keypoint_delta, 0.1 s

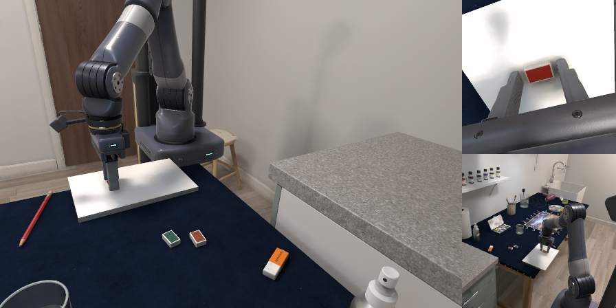R -252 327 551, 0 100 0, -56 0 83, 44. Camera 1137, 3 40 92, 100 -8 0

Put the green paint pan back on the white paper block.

R505487495504501495497501505
